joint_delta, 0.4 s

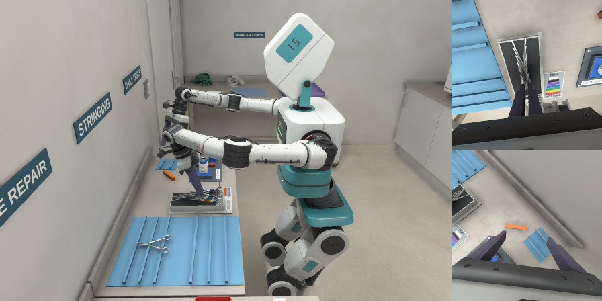R joints 86 31 -67 72 -100 88 0, 632 -168 125, 28 23 -93, 62 -78 0, 112. L joints 101 21 -102 70 -64 99 -133, 477 128 73, -33 0 -95, 0 -100 0, 8. Torso joints 311. Base. Camera 387 1240 778, -1 -90 -43, -100 1 0

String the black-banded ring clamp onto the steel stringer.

L499500500500499499500518 B500500500
